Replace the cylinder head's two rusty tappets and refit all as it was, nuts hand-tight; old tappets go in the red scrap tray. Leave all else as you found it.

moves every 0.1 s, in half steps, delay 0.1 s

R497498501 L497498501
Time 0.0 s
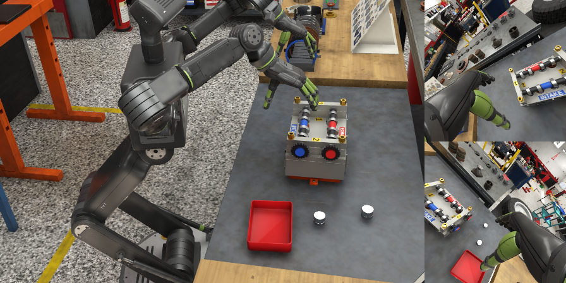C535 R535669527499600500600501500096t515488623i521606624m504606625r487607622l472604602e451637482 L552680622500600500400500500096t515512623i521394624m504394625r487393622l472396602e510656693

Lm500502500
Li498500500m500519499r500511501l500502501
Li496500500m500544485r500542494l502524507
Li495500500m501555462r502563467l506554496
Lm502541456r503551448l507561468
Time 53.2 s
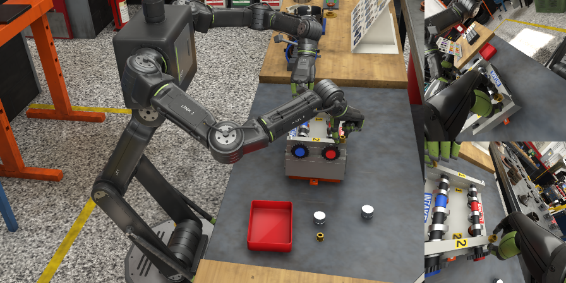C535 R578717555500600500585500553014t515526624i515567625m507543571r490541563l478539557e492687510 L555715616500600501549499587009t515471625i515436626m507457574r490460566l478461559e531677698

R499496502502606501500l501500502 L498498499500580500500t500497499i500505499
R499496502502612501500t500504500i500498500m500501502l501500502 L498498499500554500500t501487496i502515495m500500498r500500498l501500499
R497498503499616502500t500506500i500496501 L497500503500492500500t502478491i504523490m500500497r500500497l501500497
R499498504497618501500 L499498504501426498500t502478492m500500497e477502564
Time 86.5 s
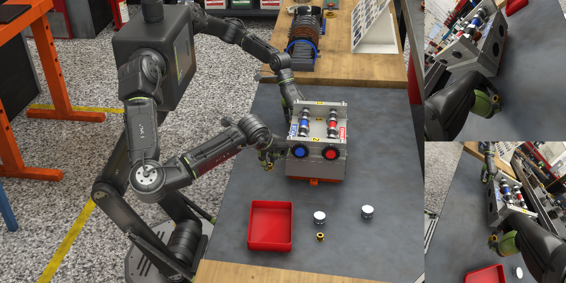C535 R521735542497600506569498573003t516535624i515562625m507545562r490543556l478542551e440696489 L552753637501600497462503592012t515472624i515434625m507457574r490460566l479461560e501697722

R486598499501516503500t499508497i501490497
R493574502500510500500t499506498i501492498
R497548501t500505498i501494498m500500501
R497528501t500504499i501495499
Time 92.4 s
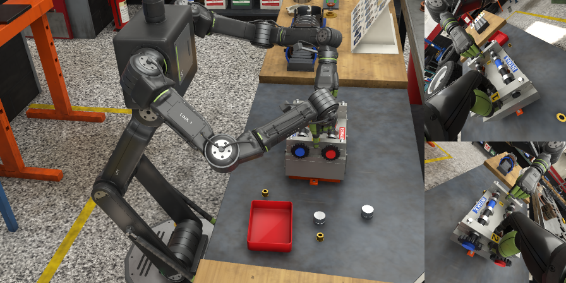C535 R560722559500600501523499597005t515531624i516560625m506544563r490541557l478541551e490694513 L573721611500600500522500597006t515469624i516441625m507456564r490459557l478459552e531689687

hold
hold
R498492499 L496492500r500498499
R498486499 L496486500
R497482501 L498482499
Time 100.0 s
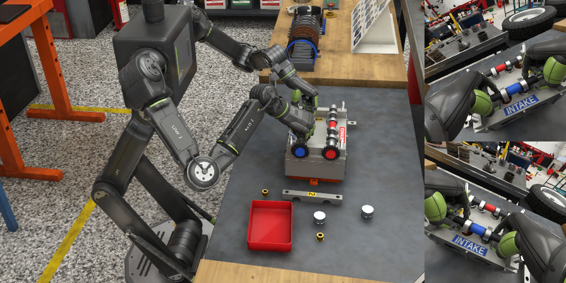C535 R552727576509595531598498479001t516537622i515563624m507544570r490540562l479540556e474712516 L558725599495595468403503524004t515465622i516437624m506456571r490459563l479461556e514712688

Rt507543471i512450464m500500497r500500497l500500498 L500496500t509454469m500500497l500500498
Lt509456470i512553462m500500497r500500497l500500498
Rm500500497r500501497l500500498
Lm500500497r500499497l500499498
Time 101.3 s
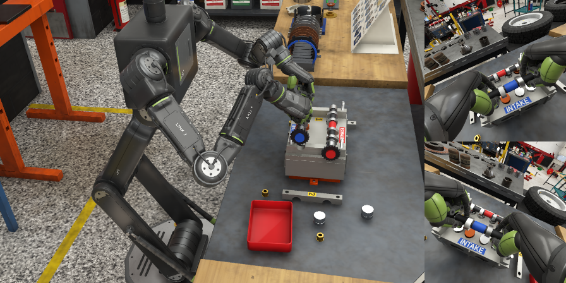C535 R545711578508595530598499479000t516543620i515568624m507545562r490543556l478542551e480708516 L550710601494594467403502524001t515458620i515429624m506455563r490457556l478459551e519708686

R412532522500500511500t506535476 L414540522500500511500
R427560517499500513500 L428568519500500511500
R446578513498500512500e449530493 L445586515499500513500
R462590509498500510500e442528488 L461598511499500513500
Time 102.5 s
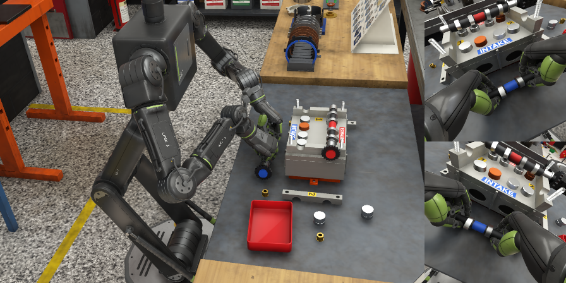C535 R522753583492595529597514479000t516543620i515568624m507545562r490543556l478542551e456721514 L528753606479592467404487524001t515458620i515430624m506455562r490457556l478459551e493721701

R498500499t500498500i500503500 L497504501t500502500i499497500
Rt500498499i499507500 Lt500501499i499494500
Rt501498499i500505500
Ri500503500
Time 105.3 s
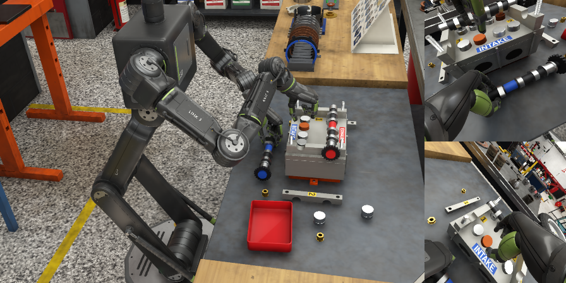C535 R556722594502600501599498512027t515518624i515576625m507543574r490540566l478539560e495703529 L528754606480592467404488524007t515462620i514425624m506455562r490457556l478459551e493721701

hold
R498514499499500497500
R499528497 Li499497501
R499532497
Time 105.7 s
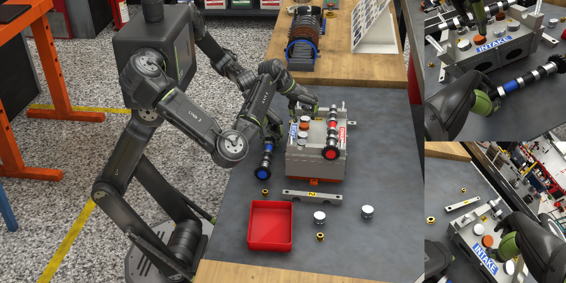C535 R556725594503600500599497512027t515518624i515576625m507543574r490540566l478539560e494704529 L528753606480592467404488524007t515462620i514425624m506455562r490457556l478459551e493721701

R498526499t500505500i500496500
R498518499
R498512499i500496500
Rt500504500i500496500
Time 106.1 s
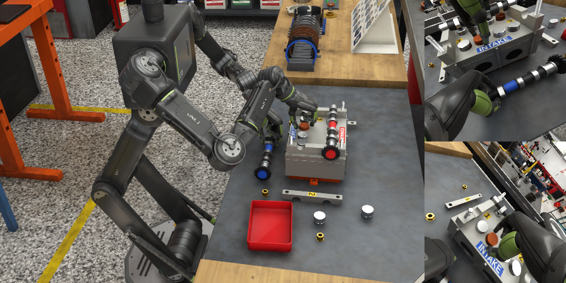C535 R556729594503600501599497512021t515522624i515572625m507543574r490540566l478539560e492706529 L528753606480592467404488524007t515462620i514425625m506455562r490457556l478459551e493721701

R498504499i500496500 Li500497500
Rt500504500i500496500
Rt501506499i501494499
Rt502525493i503477493m500500498r500500498l501501498
R498502499t505540483i507462483m500500497r500500497
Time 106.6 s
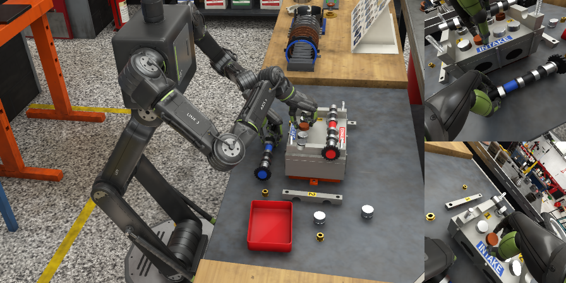C535 R556729594503600501599497512017t515524624i515569625m507543574r490540566l478539560e492706529 L528754606480592467404488524007t515462620i515425624m506455562r490457556l478459551e493721701

R498488499t505543479i507460479m500500497l501501497
R498468499t505542481i508461480m500500497r500500497
R497440497t504538484i507464483m500500497r500500497l500500498 Li499497500
R493422491t503532487i505467486m500500497r500500497l500500498
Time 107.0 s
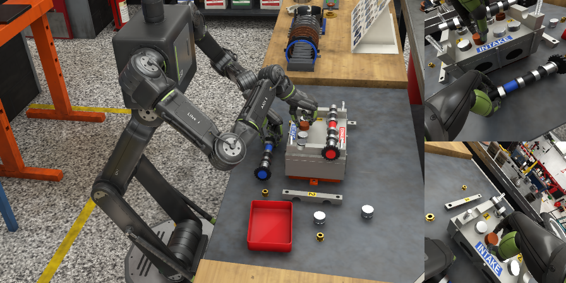C535 R556725594503600500599497512013t515527624i515567625m507543570r490540562l479540556e494704529 L528754606480592467404488524007t515462620i515426624m506455562r490457556l478459551e493721701

R485402466t503526491i504474491m500500497r500500497l500500498
R473396438t502519495i503482495m500500497l500501498e507454455
R460422405t502513497i502487497m500500497r500501497l500501498e477466427
R451460382t502509498i502490498m500500497l500501498e442486407
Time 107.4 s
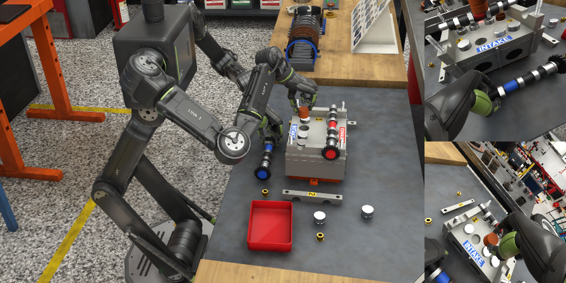C535 R553706585504600501599496512015t515526624i515568625m507544566r490540559l479540554e494696520 L528754606480592466404488524007t515462620i514425624m506455562r490457556l478459551e493721701

R446496369t501507499i500493499l500501498e411500397
R445514367t501508498i500492498m500501498r499501499 Li499498501
R444524369t501513497i501488497
R446526369r500501499
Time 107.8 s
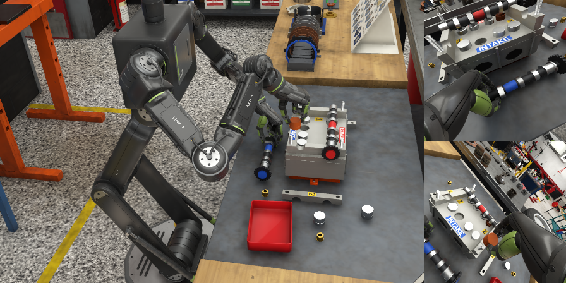C535 R542706557504600501599496512016t515525624i515568625m507544563r490542557l478542552e472695499 L528753606480592467404488524007t515462620i514425624m506455562r490457556l478459551e493721701

R447528372t501514497i502487497r500501499
R447526372 Li500498500
R446528374
R448534375
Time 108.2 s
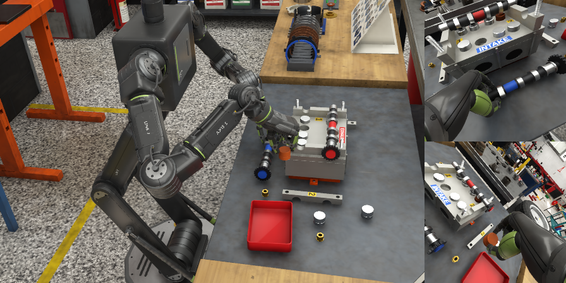C535 R531712529504600501599496512016t515525624i515568625m507545563r490543556l478542551e441685484 L528753606480592467404488524007t515462620i514425624m506455562r490457556l478459551e493721701

R450546380t501511497i502489497
R455562390t501510498i501490498
R465582413t501509498i501491498
R475594439t501511497i501489497
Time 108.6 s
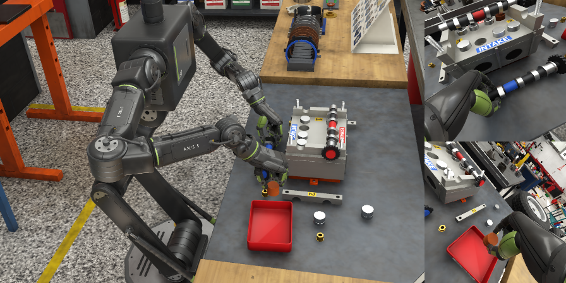C535 R521724504503600500599497512016t515525624i515568625m507545563r490543556l478542551e423662480 L528753606480592467404488524007t515462620i514425624m506455562r490457556l478459551e493721701

R485580466i502489497
R492556488t501510498
R497526501t502514497i502488497
R499506502t502520495i502482495
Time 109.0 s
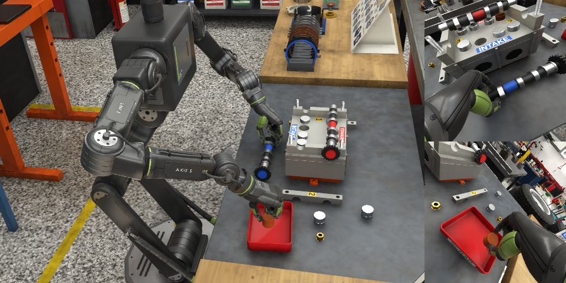C535 R518740498503600501599497512016t515525624i515567625m507545563r490543556l478542551e423666481 L528754606480592467404488524007t515462620i514425624m506455562r490457556l478459551e493721701

Rt502521494i502481494
Ri503480494 Li501499500
Rt502518495i503482495
Rt502516496i503484496
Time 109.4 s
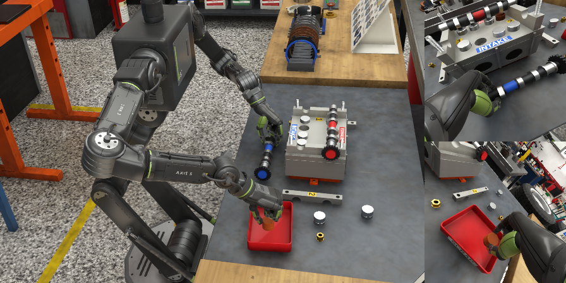C535 R518740498504600500599496512015t515526624i515568625m507545563r490543556l478542551e423666481 L528754606480592467404488524007t515462620i515425624m506455562r490457556l478459551e493721701

R500496504t501515496i502485496 Li500499501
Rt501514497i502486496
R500496504t501513497 Li499499501
Ri502487497
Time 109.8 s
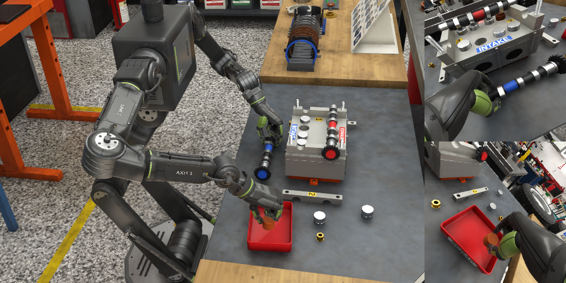C535 R518740498504600500599496512016t515525624i515568625m507545563r490543556l478542551e423666481 L528753606480592467404488524007t515462620i515426624m506455562r490457556l478459551e493721701

Rt501513497i501488497
hold
R501506503t501512497i501489497
R504524501t501511498 Li500498500
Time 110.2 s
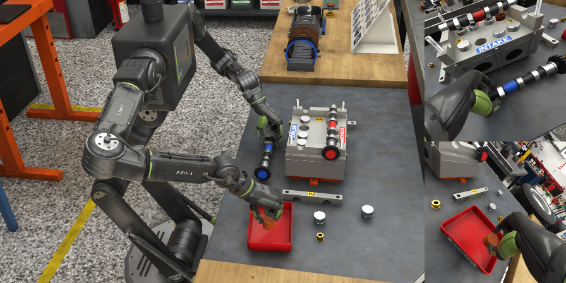C535 R518740498504600500599496512016t515525624i515568625m507545563r490543556l478542551e423667481 L528753606480592467404488524007t515462620i514426625m506455562r490457556l478459551e493721701

R504534501i502490498
R502534501t501510498
R499528502
R499522504t501509498i501491498
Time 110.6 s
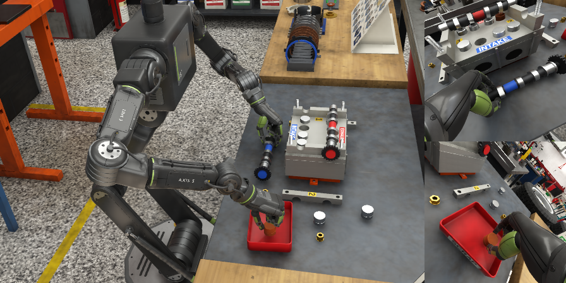C535 R519747498504600500599496512016t515525625i515568625m507545563r490543556l478542551e424674482 L528753606480592467404488524007t515462620i514426624m506455562r490457556l478459551e493721701

R499512502499500502500t500505499i500495499
R499504502t500501500i499500500
R499504502t500498500i500502500
Rt500496500i500504500 Li499499500
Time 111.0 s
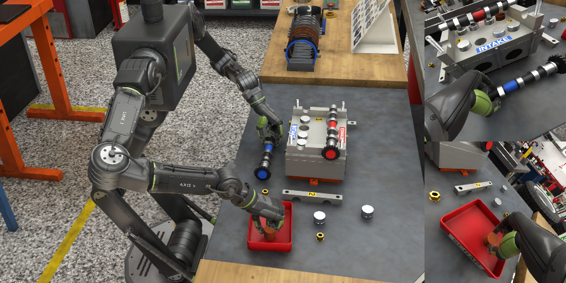C535 R519749498503600500599497512017t515524625i514569626m507545563r490543556l478542551e424676482 L528753606480592467404488524007t515462620i515425624m506455562r490457556l478459551e493721701

Rt500496500i501504500
Rt500497500m500500501r500500501l500500501
Rm500499505r500499502
R499486504m500498507r500498506l501497504 Li500499500
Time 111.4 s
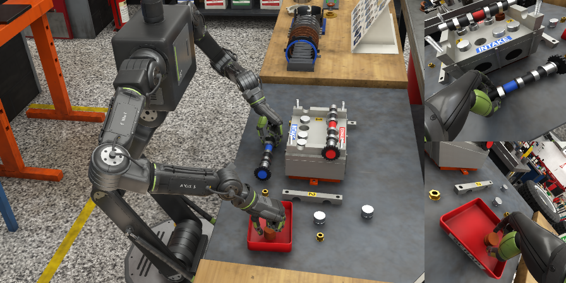C535 R519750498503600500599497512023t515520625i515573626m507544563r490542557l478542552e424676482 L528753606480592467404488524007t515462620i514426624m506455562r490457556l478459551e493721701

R501468503m500499507r500499504l500499503
R519456507t500498500i500502500m499500506l501497504
R548456519r500500502l501498503e528534505
R577468528m500501503l501499503
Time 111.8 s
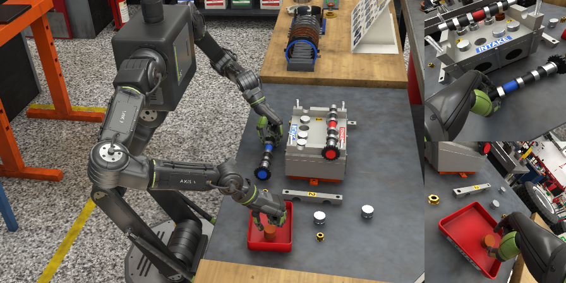C535 R522744499503600500599497512024t515519625i515574626m506543572r490541561l478539556e427678482 L528754606480592467404488524007t515462620i514425624m506455562r490457556l478459551e493721701

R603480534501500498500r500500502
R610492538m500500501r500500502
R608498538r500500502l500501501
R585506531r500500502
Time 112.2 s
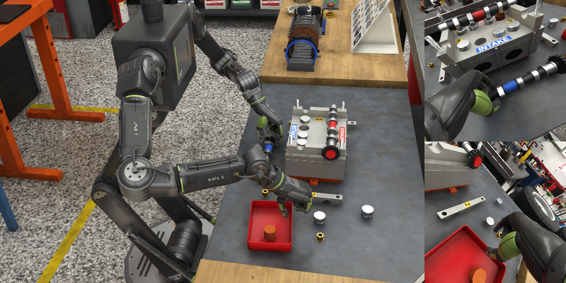C535 R544741506503600501599497512026t515518625i515575626m506544574r490541564l479539558e447695490 L528754606480592467404488524007t515462620i514426624m506455562r490457556l478459551e493721701

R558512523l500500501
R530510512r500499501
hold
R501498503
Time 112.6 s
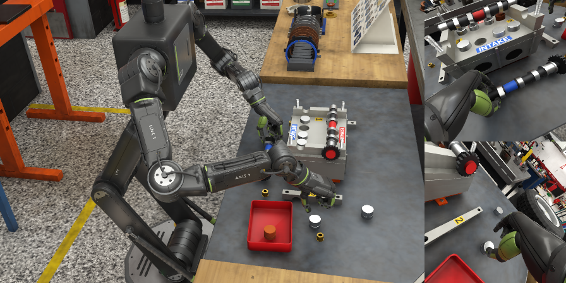C535 R555743510503600501599497512026t515518625i515575626m506543574r490540566l479539559e455699494 L528754606480592467404488524007t515462620i514426624m506455562r490457556l478459551e493721701

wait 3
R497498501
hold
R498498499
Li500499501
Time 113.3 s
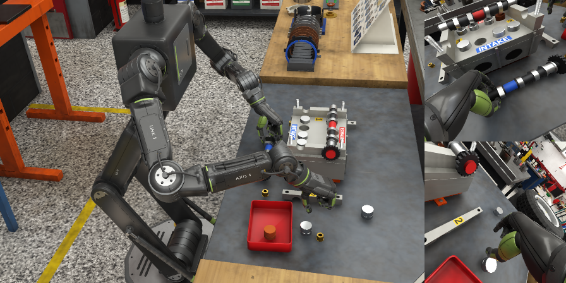C535 R555743510504600501599496512026t515518625i515575626m506543574r490540566l479539559e455699494 L528754606480592467404488524007t515462620i514425624m506455562r490457556l478459551e493721701

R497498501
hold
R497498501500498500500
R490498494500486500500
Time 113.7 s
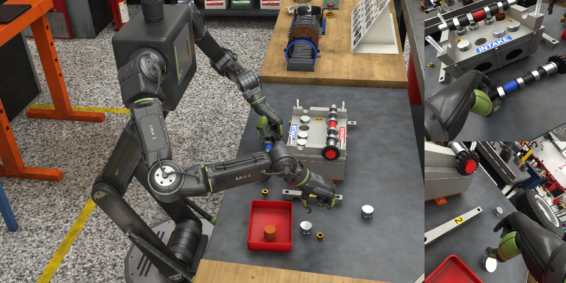C535 R555743509504600501599496512026t515518625i515575626m506543574r490540566l479539559e455699494 L528753606480592467404488524007t515462620i515426625m506455562r490457556l478459551e493721701

R480496486500470500500
R474496479500448500500 Li499499500
R474496479500430500500
R474498479500420500500
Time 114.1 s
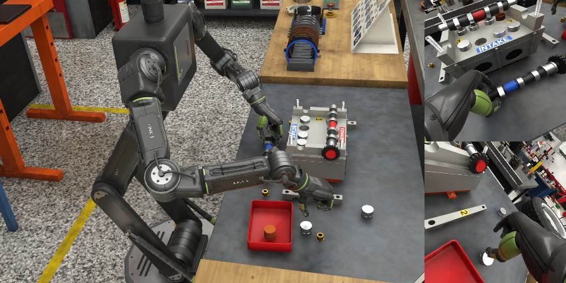C535 R550743506503600502592497540026t515518625i515575626m506543574r490540566l479539559e454696491 L528753606480592467404488524007t515462620i514426625m506455562r490457556l478459551e493721701

R475496482500420500500
R476496484500436500500 Li500499500
R477496487500456500500
R482496491498476499500
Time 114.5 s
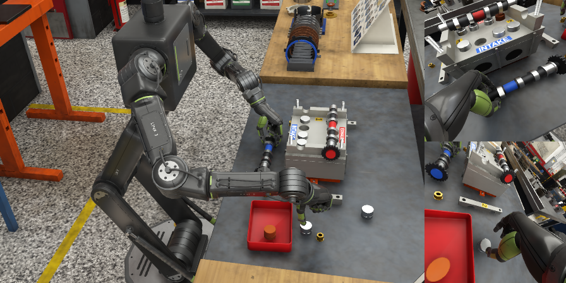C535 R545743501502600503561497579026t515518625i515575626m506543574r490540566l479539559e460694492 L528753606480592467404488524007t515462620i514426624m506455562r490457556l478459551e493721701

Li500498500
L497502503
R499498502500500500500
hold
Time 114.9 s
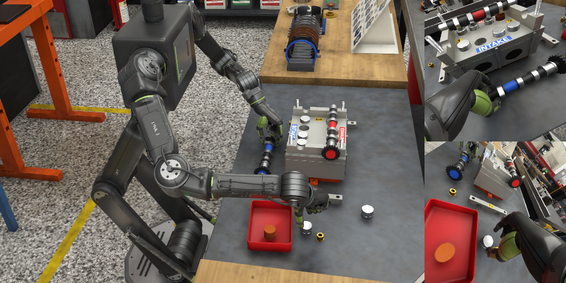C535 R544743500502600503555497583026t515518625i515575626m506543574r490540566l479539559e460694492 L528754606480592467404488524007t515462620i514425624m506455562r490457556l478459551e493721701

hold
R500512500499500502500
R502528501
R501530503
R499524502t500506500i499495500 Li499499500
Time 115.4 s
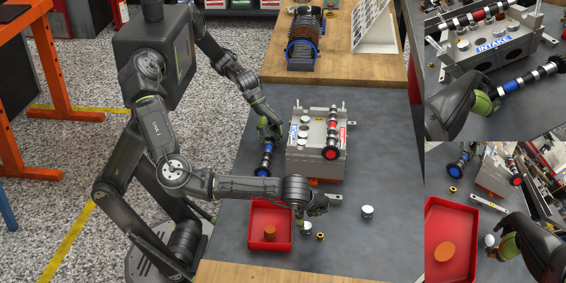C535 R544747500501600503555497584026t515518625i515575626m506543574r490540566l479539559e462696494 L528754606480592467404488524007t515462620i515425624m506455562r490457556l478459551e493721701

R499518502
R499512502i500494500
Rt500501500i500497500
R497500503t501513497i502486497m500500499r500501499l500501499
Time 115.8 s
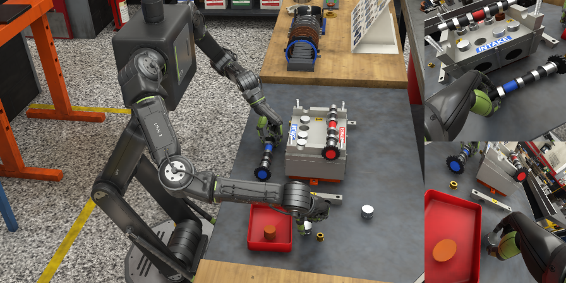C535 R545751500501600503555497583018t515524625i515570626m506543574r490540566l479539559e462697495 L528754606480592467404488524007t515462620i514425624m506455562r490457556l478459551e493721701

Rt503527492i504473491m500500497r500500497l501500497
Rt503533488i505468487
R499492502t503528490i504472489m500500497r500500497l501501497 Li500500501
R499474502t502525492i503475491m500500497r500500497l501501497
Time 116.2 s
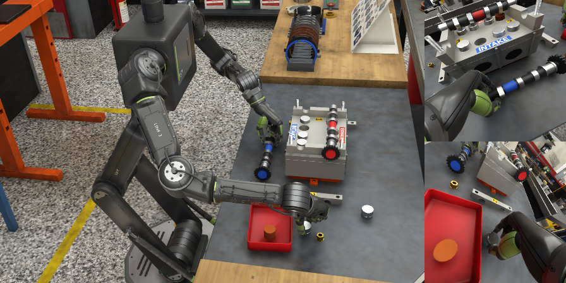C535 R544751500501600503555497583014t515526624i516567625m506543571r490540563l479539557e462697495 L528754606480592467404488524007t515462620i514425624m506455562r490457556l478459551e493721701

R500450506500502500500t502521494i503479493m500500497r500500497
R502420522500508500500t502516496i503484496m500500497r500500497l500500498
R506398545500512500500t501512497i502488497m500500497r500500497l500500498
R510398575500516500500t501509498i502491498m500500497l500500498
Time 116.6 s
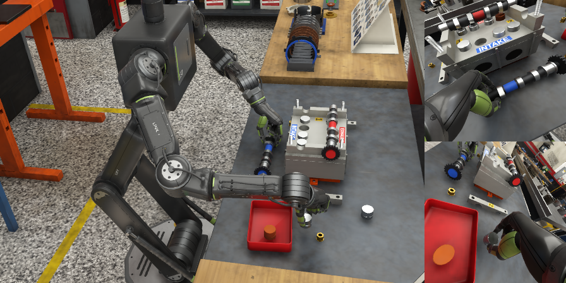C535 R545739503501600502558497581014t515526624i515568625m506543568r490540560l479540554e460693491 L528753606480592467404488524007t515462620i514426625m506455562r490457556l478459551e493721701

R512412597500522500500t501506498i501493498m500500497r500501498l500501498 Li500499500
R515430615500528500500t500505499i500494499m500501498l500501499
R516446624499532502500i500494499m500501500r499502500l500501501
R517456631502538501500t500511498i501490498m500501501
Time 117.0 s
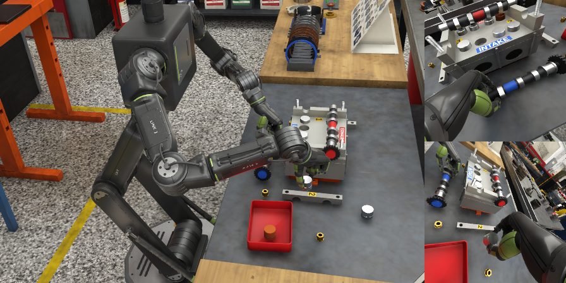C535 R548722524501600501571498570016t515525624i515568625m506544564r490541557l479541552e462692492 L528753606480592467404488524007t515462620i515426624m506455562r490457556l478459551e493721701

R516462631502542501500t501517496i502484496
R517462633502544501500t501515496i502486496m500500499r500501499l500500499
R517462633500544500500t501512497i502488497r500501498
R517464631500542500500t501509498i502490498m500501498 Li499499500
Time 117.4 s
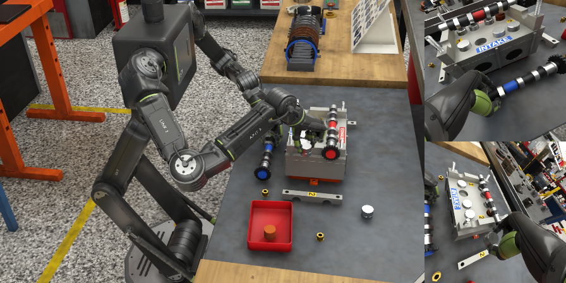C535 R551714552501600501589498546015t515526624i515568625m506544564r490542558l478541552e476695501 L528753606480592467404488524007t515462620i515426624m506455562r490457556l478459551e493721701

R517468633500538500500t501508498i502491498l500501499
R517484631500532500500i501492498e590502593
R517504627500526500500t501507499e574504596
R511538603500518500500t501509498i501491498
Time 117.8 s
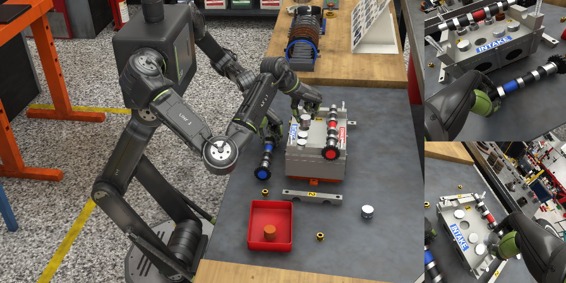C535 R555710580501600501598499521016t515525624i515568625m506545563r490543556l478542551e494696520 L528754606480592467404488524007t515462620i514426624m506455562r490457556l478459551e493721701

R508564574501512498500t501512497i502488497
R503568537503508499500t501513497
R499550513502506501500
R497526501t501513497i502487497
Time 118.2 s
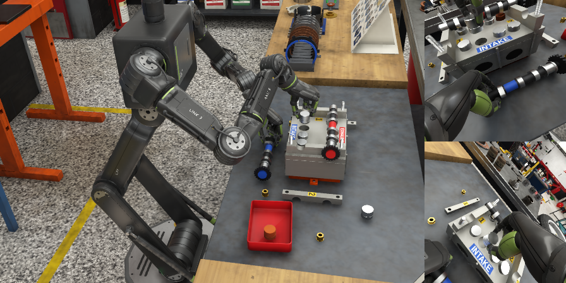C535 R557722594501600501599499513016t515525624i515568625m506545563r490543556l478542551e495702529 L528754606480592466404488524007t515462620i514426624m506455562r490457556l478459551e493721701

hold
hold
hold
Li500498500
